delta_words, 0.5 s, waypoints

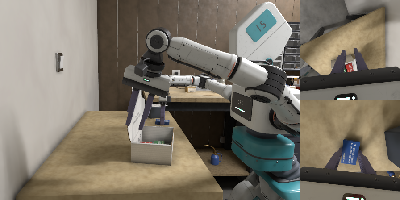R 85 388 1414, 0 100 0, 10 0 100, 54. L -41 198 694, -24 94 25, -95 -28 14, 30. Base. Camera 404, 0 18 98, 100 -2 0

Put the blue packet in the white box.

R left 1 up 65 near 8 close 3 B500500500
